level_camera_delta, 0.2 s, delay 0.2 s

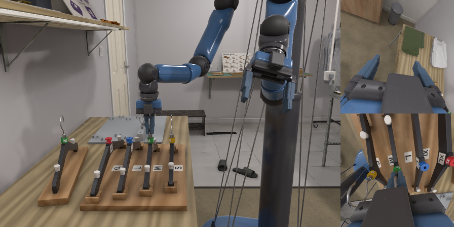R -87 345 1056, 0 100 1, -100 0 3, 8. L 228 151 667, -25 77 -59, -96 -27 6, 94. Base. Camera 528, -1 25 97, 100 2 0

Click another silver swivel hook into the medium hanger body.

R500515500500500500492 L500500500 B500500500
